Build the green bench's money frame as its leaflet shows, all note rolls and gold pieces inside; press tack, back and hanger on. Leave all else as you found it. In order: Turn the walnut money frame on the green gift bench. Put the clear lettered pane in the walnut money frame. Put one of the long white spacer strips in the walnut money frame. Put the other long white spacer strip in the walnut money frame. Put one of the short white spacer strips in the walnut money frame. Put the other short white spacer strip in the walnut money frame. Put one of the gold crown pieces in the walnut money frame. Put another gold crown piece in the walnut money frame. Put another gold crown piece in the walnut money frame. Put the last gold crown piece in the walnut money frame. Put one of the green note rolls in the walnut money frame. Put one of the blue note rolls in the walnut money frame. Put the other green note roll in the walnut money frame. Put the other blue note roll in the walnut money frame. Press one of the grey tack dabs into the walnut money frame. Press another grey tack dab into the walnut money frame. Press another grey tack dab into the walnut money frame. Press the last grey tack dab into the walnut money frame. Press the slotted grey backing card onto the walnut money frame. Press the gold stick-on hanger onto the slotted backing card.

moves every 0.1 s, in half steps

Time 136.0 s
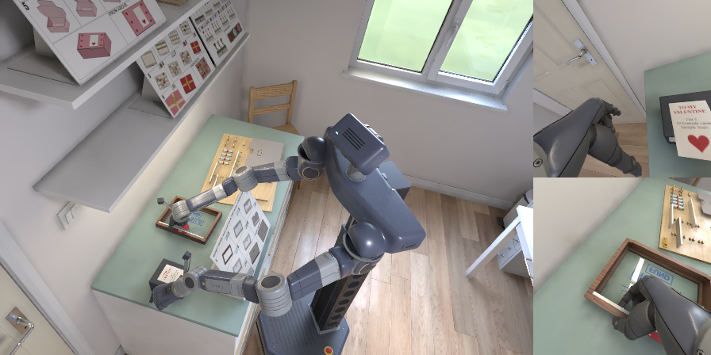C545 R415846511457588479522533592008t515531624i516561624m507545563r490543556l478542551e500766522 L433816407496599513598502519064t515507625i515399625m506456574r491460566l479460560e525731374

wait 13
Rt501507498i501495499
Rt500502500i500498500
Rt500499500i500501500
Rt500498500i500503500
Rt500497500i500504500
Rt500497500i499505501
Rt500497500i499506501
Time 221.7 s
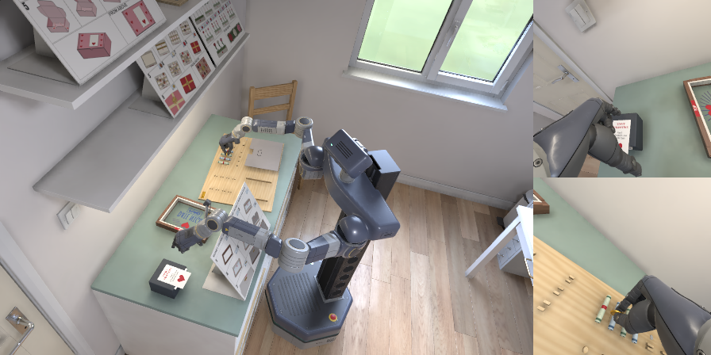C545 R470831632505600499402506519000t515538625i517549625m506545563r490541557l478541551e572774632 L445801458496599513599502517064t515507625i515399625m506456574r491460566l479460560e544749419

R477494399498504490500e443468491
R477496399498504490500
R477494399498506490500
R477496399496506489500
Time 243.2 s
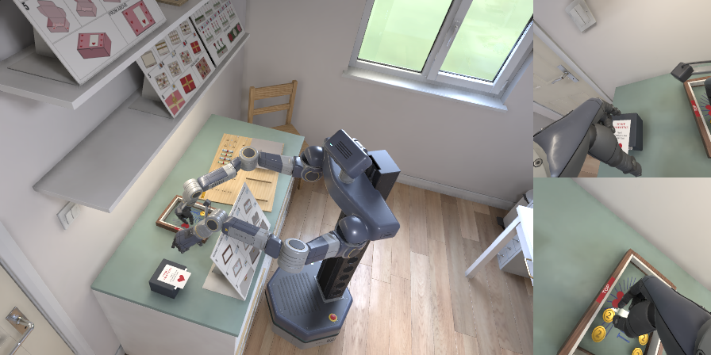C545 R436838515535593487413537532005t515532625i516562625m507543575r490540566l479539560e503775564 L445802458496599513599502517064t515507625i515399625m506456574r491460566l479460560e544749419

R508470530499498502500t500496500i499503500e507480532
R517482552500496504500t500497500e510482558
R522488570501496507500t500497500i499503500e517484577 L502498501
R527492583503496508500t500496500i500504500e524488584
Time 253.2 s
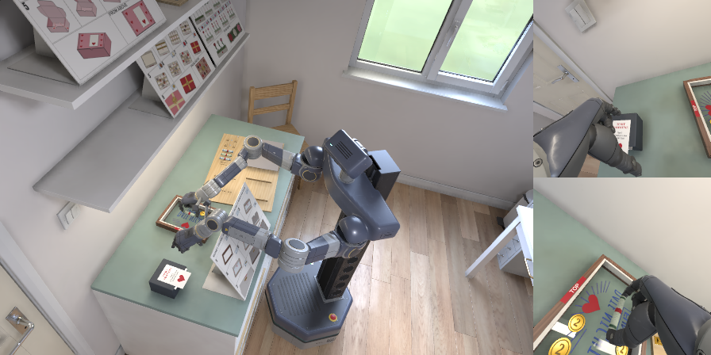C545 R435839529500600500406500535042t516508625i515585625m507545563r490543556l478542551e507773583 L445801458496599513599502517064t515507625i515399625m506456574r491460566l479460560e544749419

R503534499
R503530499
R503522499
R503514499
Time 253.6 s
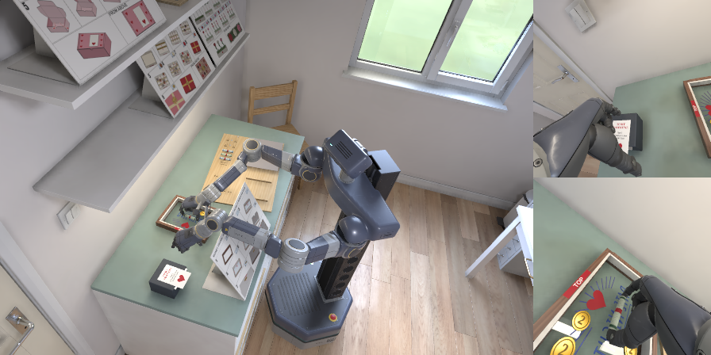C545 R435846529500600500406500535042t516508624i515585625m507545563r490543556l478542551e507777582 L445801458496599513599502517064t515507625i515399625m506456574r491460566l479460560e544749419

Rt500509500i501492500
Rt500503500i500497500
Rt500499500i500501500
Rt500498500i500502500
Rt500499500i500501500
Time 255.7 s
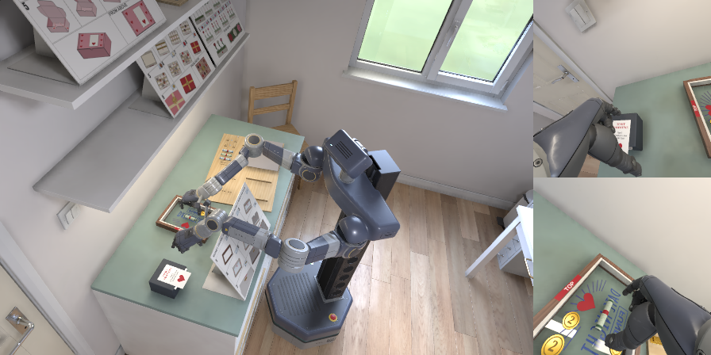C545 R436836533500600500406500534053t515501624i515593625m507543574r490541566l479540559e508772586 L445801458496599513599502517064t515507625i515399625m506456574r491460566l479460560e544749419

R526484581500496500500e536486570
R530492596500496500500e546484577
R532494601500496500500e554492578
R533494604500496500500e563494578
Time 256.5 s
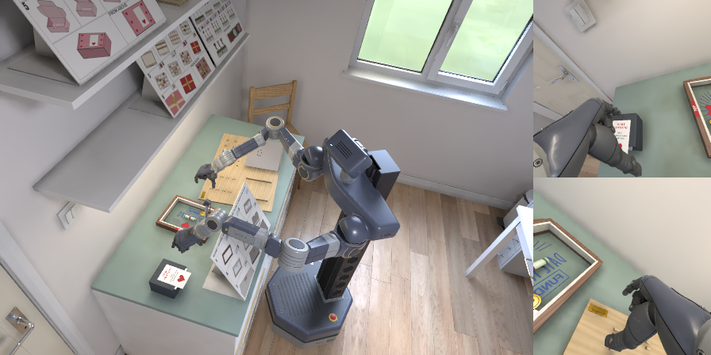C545 R449833577499600500404499528053t515501624i515593625m507543574r490541566l479540559e534768618 L445801458496599513599502517064t515507625i515399625m506456574r491460566l479460560e544749419

R532496601501496498500e572502545
R532496601501494498500e571504538
R532498601e569506532
R532500601500496500500e567508527
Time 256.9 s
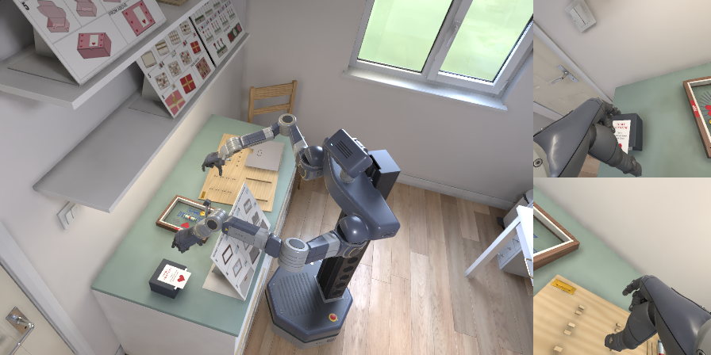C545 R456833600500600500403500525053t515501624i515593625m507543574r490541566l479540559e550769626 L445801458496599513599502517064t515507625i515399625m506456574r491460566l479460560e544749419

R532500601500496500500e565508522
R532502601500496500500e559512517
R532502601500496500500e549514512
R532502601500496500500
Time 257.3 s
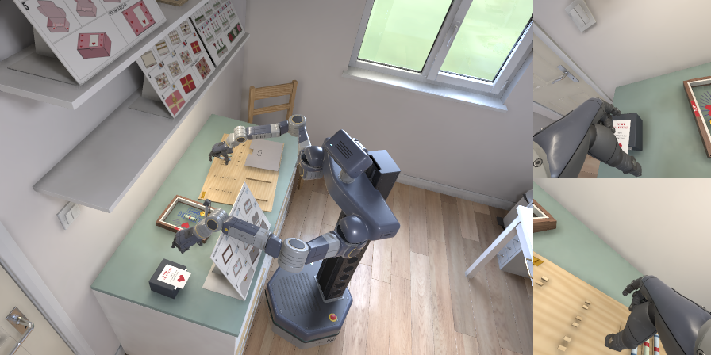C545 R462834622500600500402500521053t515501624i515593625m507543574r490541566l479540559e564771630 L445801458496599513599502517064t515507625i515399625m506456574r491460566l479460560e544750419

R532502601502494501500
R532504601502494501500
R532504601500496500500e525524503
R534504598500496500500
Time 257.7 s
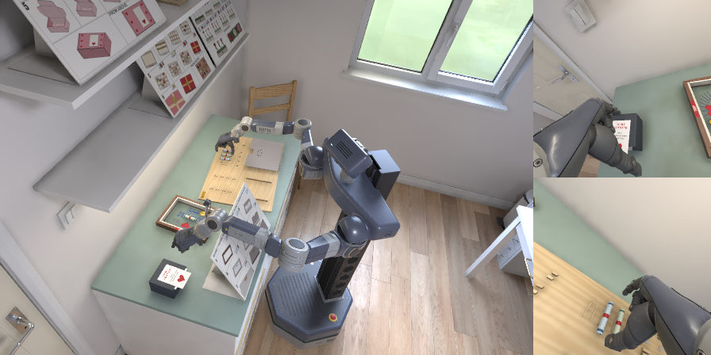C545 R469835645500600499402500518053t515501624i515593625m507543574r490541566l479540559e572777632 L445801458496599513599502517064t515507625i515399625m506456574r491460566l479460560e544750419

R530504591502496501500
R524504571503496499500
R516500545
R508498519500498500500
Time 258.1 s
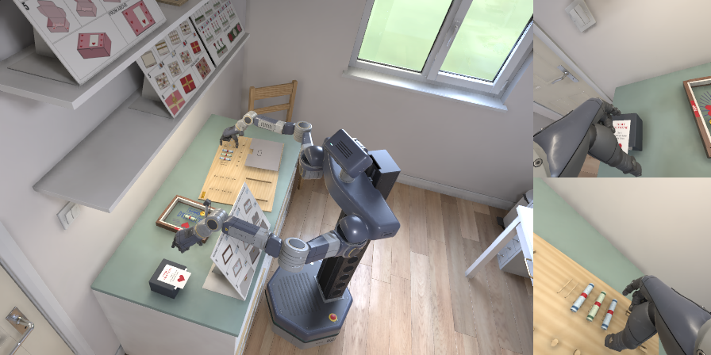C545 R473836659500600500401500516053t515501624i515593625m507543574r490541566l479540559e573782632 L445801458496599513599502517064t515507625i515399625m506456574r491460566l479460560e544749419

R503498504
hold
hold
hold
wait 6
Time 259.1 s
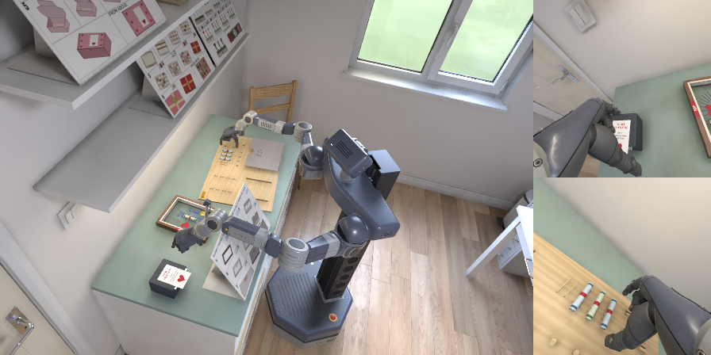C545 R473836659500600500401500515053t515501624i515593625m507543574r490541566l479540559e573782632 L445801458496599513599502517064t515507625i515399625m506456574r491460566l479460560e544749419

R499510497
R496524498
R496532498e487514498
R496532498e490512498
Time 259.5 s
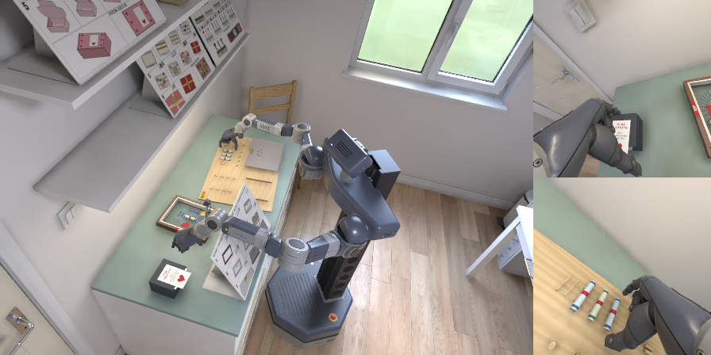C545 R472842659500600500401500515053t515501624i515593625m507543574r490541566l479540559e571784631 L445801458496599513599502517064t515507625i515399625m506456574r491460566l479460560e544749419

R499528497e492512498
R501522498
R501512498
hold
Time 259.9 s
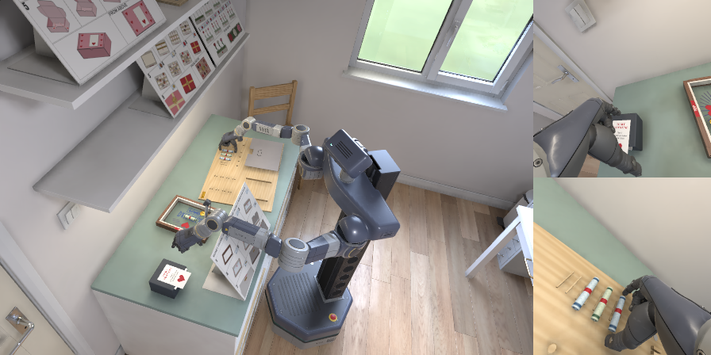C545 R471846659500600500401500515053t515501624i515593625m507543574r490541566l479540559e571787631 L445801458496599513599502517064t515507625i515399625m506456574r491460566l479460560e544750419

hold
Rt500504500i500495500
Rt500512500i500487500
hold
Rt500504500i500496500
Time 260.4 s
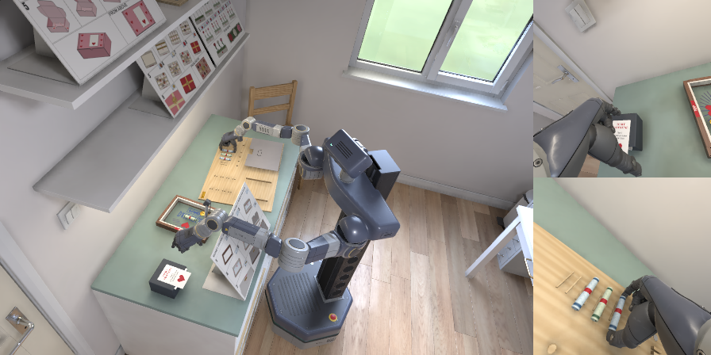C545 R471846659500600500401500515042t515508625i515585625m507543574r490541566l479540559e571787631 L445801458496599513599502517064t515507625i515399625m506456574r491460566l479460560e544750419

Rt500507500i500493500m500500497r500500498l500500498
Rt501511500i501489500r500500497
Rm500500497l500500497
Rt500512499i501488499m500500497r500500497
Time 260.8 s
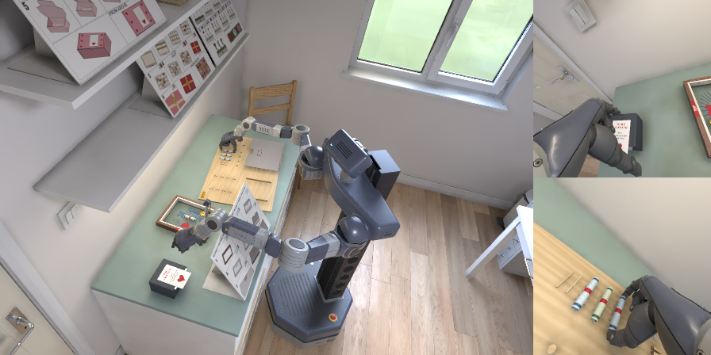C545 R471846659500600500401500515041t515508625i515585625m507543571r490541563l479540557e571787631 L445801458496599513599502517064t515507625i515399625m506456574r491460566l479460560e544750419

Rm500500497r500500497l501501498
Rm500500497l501501498
Rm500500497r500500497l500501498
R503496499
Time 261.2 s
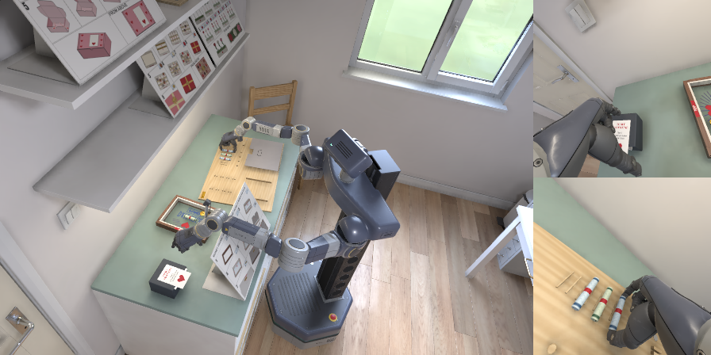C545 R471846659500600500401500515041t515508624i515584625m507543567r490541560l479541554e571787631 L445801458496599513599502517064t515507625i515399625m506456574r491460566l479460560e544750419

R503488499i501489500m500500497r500501497l500500498
R503476499
R502462496t501512500m500501498l500501498
R500454491m500501498r499501498
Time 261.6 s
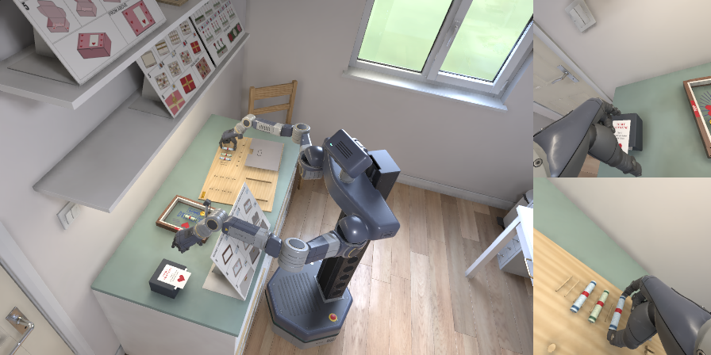C545 R471840658500600500401500515041t515508624i515585625m507544564r491541557l478541552e571785631 L445801458496599513599502517064t515507625i515399625m506456574r491460566l479460560e544750419

R493460468
R486474440500502500500e502470501
R479484417500504500500e493466501
R475488404500506500500e485468499
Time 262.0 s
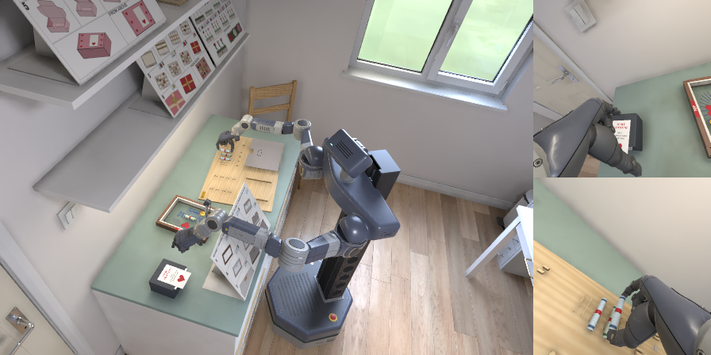C545 R468835645500600500402500518041t515509625i515585625m507544563r490542556l478542551e571778632 L445802458496599513599502517064t515507625i515399625m506456574r491460566l479460560e544749419

R473490399e475468497
R471490398500504500500e465468495
R473492399500506500500
R473492397
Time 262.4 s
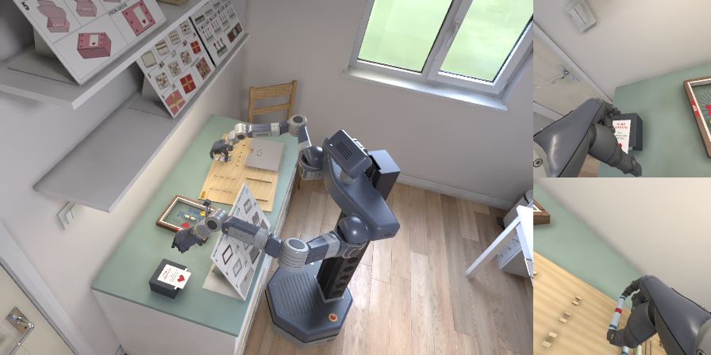C545 R461834622500600500402500521041t515509625i515585625m507544563r490542556l478542551e565772631 L445801458496599513599502517064t515507625i515399625m506456574r491460566l479460560e544750419

R473492397500504500500
R473492399500506500500e440480483
R473494399499506502500e435482478
R473496397499506502500e434490476
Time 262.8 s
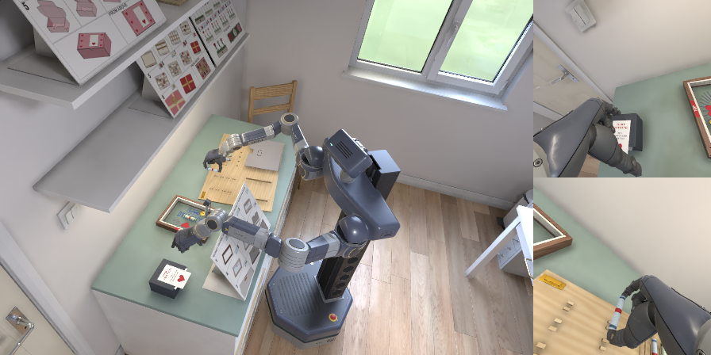C545 R454833600500600500403500525041t515509625i515585625m507544563r490542556l478542551e553767627 L445801458496599513599502517064t515507625i515399625m506456574r491460566l479460560e544749419

R473498397e429492469
R473498399498504499500
R473500399498506499500
R473502399500506500500e424502451
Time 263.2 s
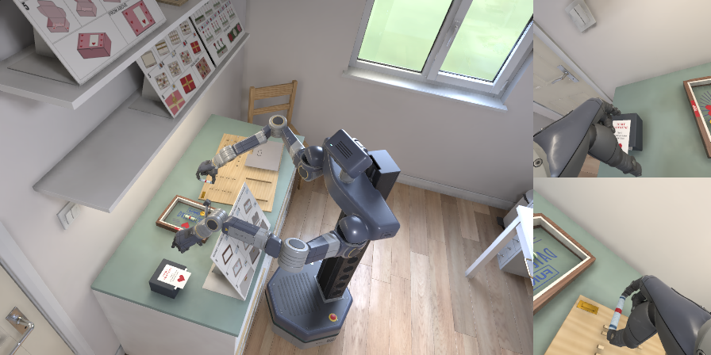C545 R448833578500600500404500528041t515509625i515585625m507544563r490542556l478542551e537767620 L445801458496599513599502517064t515507625i515399625m506456574r491460566l479460560e544749419

R473502399502504501500e422502441
R473502399502504501500e426504436
R473504397500504500500e430508432
R473502397500504500500e435512427
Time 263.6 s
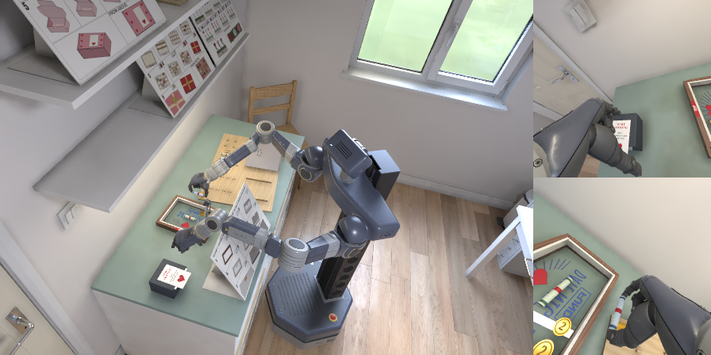C545 R441834555500600500405500531041t515509625i515585625m507544563r490542556l478542551e522767606 L445801458496599513599502517064t515507625i515399625m506456574r491460566l479460560e544749419

R474502401500504500500e441510424
R476502409499504502500e448508422
R482502430499504502500
R489500453
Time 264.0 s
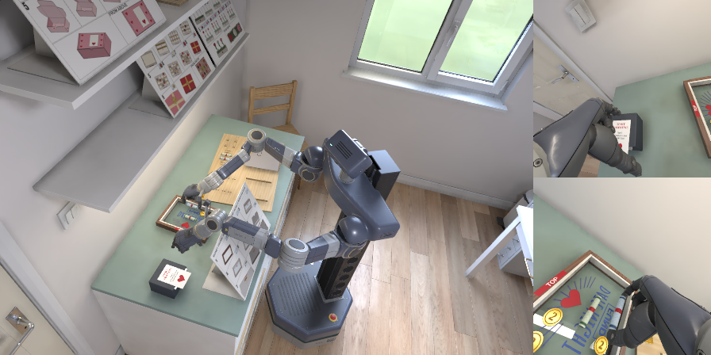C545 R436835538500600500406500534041t515509625i515585625m507544563r490542556l478542551e511769591 L445802458496599513599502517064t515507625i515399625m506456574r491460566l479460560e544749419

R497498479
hold
R502498501
hold
hold
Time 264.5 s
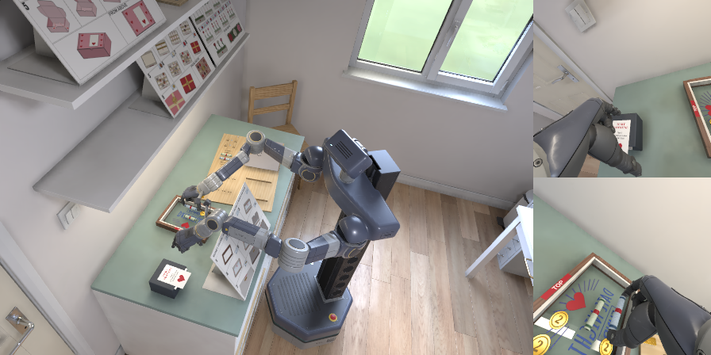C545 R436835536500600500406500534041t515509625i515585625m507544563r490542556l478542551e510770589 L445801458496599513599502517064t515507625i515399625m506456574r491460566l479460560e544749419

hold
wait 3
R502500501
hold
Rt502512499i500488499m500501500r500501500
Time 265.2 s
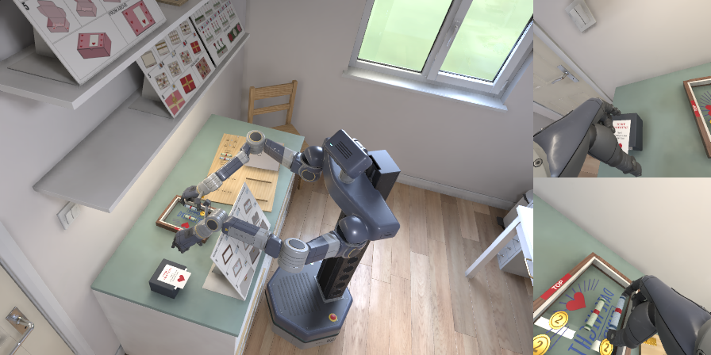C545 R436835536500600500406500534041t515509625i515585625m507545563r490542556l478542551e510770589 L445801458496599513599502517064t515507625i515399625m506456574r491460566l479460560e544749419

hold
hold
R504512502
R504526502500502500500
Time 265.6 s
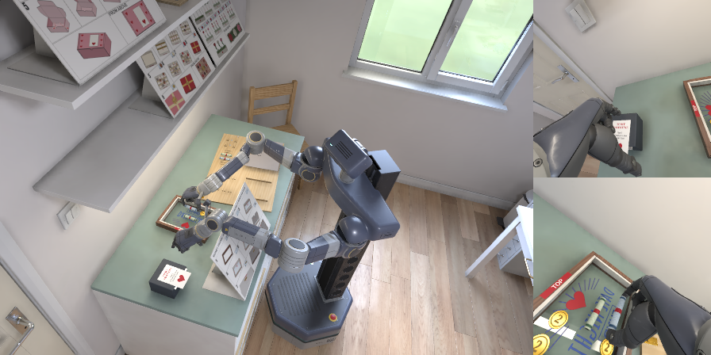C545 R436837537500600500406500534042t516508624i514584625m507545563r490543556l478542551e510770589 L445801458496599513599502517064t515507625i515399625m506456574r491460566l479460560e544749419

R503534499
R503534499t499512500
R504530502
R504524502e496512494
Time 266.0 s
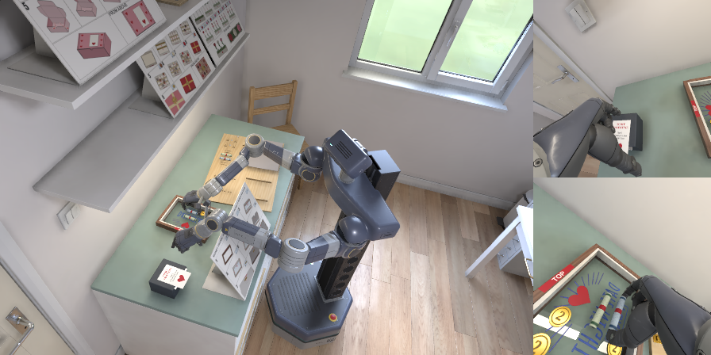C545 R436845537500600500406500535042t515508625i514584625m507545563r490543556l478542551e509775588 L445801458496599513599502517064t515507625i515399625m506456574r491460566l479460560e544749419

R503512499e495504491
R503504499t500511500i501490500
R503500499t500509500i501492500
Rt500506500i501494500
Rt500502500i500498500
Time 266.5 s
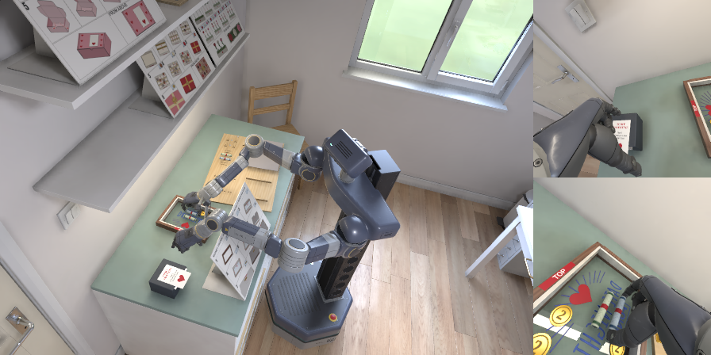C545 R436846536500600500406500535042t515508625i515585625m507545563r490543556l478542551e509775588 L445801458496599513599502517064t515507625i515399625m506456574r491460566l479460560e544749419

Rt500499500i500501500
Rt500497500i499502500
Rt500497500i500503500
Ri500502500
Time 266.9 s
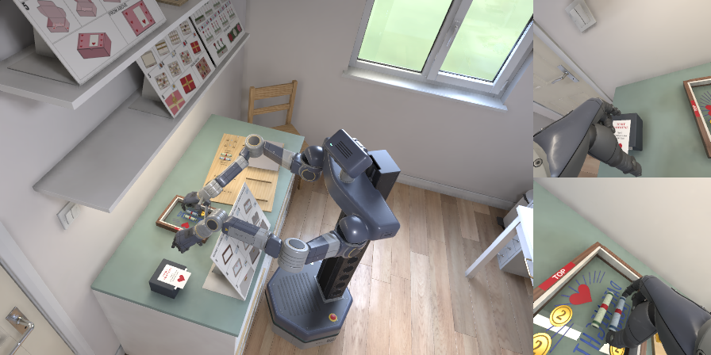C545 R436846536500600500406500535047t515505625i514588625m507545563r490543556l478542551e509775588 L445801458496599513599502517064t515507625i515399625m506456574r491460566l479460560e544749419

Rt500499500i500503500m500499503r500499502l500499502
Rm500498507r500497503l500498503
Ri500501500m500498507r500498506l501497504
Rm500499507r500499504l501499504
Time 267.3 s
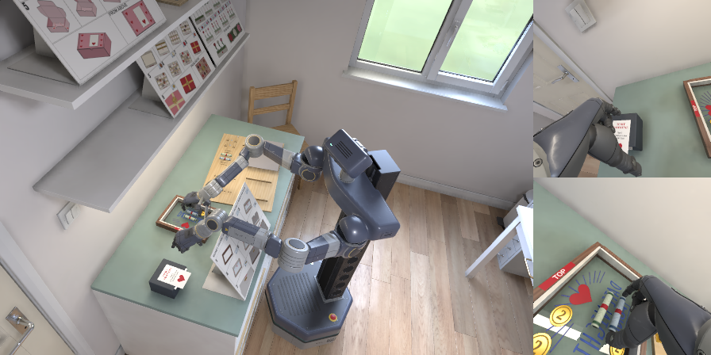C545 R436846536500600500406500535047t515504625i514590625m507543570r490540561l478539555e509775588 L445801458496599513599502517064t515507625i515399625m506456574r491460566l479460560e544749419

Rm500500505
R502494501t500498500i501502500r500500502l500500503
R502480501r500500502l500500502
R504466502t500496500i500503500r500500502l500500502
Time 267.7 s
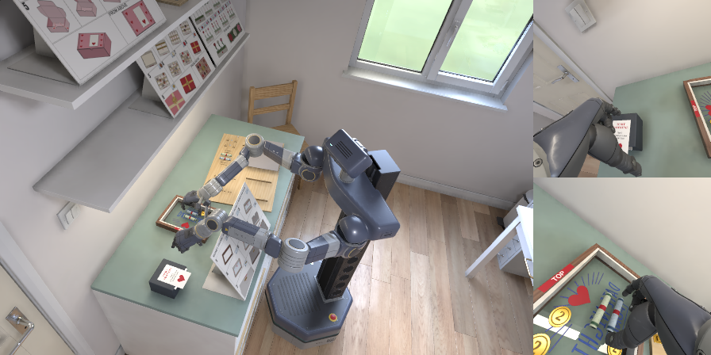C545 R436843537500600500406500535050t515503625i515591625m507543574r490540564l478539558e509774588 L445801458496599513599502517064t515507625i515399625m506456574r491460566l479460560e544749419

R505456509r500500502
R509452522500498500500i500502500r500500502
R519466549e526476543
R525484574500496500500r500500501e538482560
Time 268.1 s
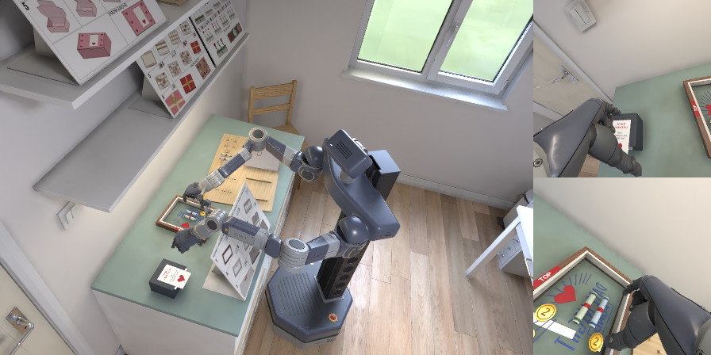C545 R438836544500600500406500534053t515500625i515593625m507543574r490540566l478539559e513770594 L445802458496599513599502517064t515507625i515399625m506456574r491460566l479460560e544749419

R530492591500494500500e547492569
R532492597e555494570
R533492599500496500500e561490567
R534492598500494500500e566494562
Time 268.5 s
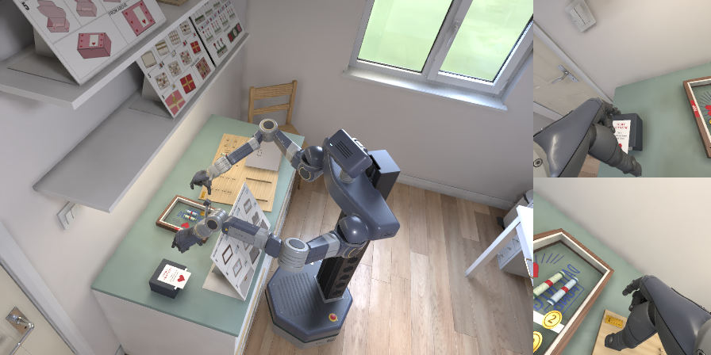C545 R445834566500600500405500530053t515500625i515593625m507543574r490540566l478539559e525767610 L445801458496599513599502517064t515507625i515399625m506456574r491460566l479460560e544749419

R534494598500494500500e568496557
R534494598500494500500e569498550
R534496598500496500500e568500543
R534498598500496500500e570506540
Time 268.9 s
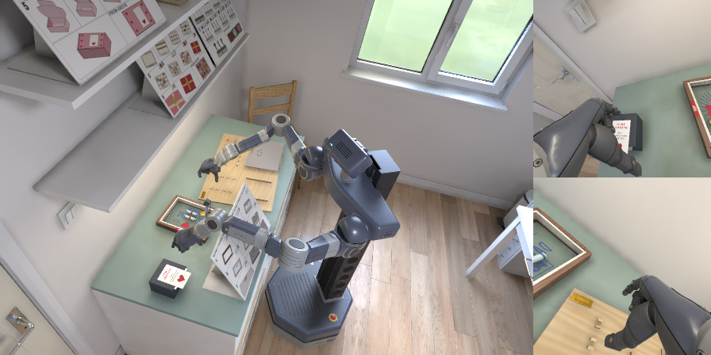C545 R452834588500600500404500526053t515500625i515593625m507543574r490540566l478539559e542766622 L445801458496599513599502517064t515507625i515399625m506456574r491460566l479460560e544749419

R534498598500496500500e567504532
R532498597500496500500
R534500598500494500500
R534502598500494500500
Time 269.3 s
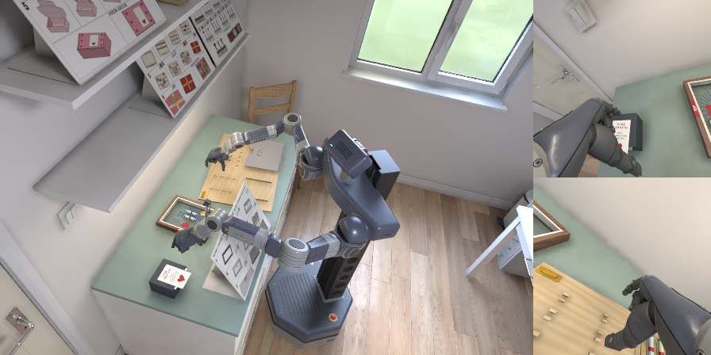C545 R459834610500600499403500522053t515500625i515593625m507543574r490540566l478539559e557768629 L445801458496599513599502517064t515507625i515399625m506456574r491460566l479460560e544750419

R533502599500496500500e553512514
R532504597500496500500
R532504597500494500500
R534506598502494501500
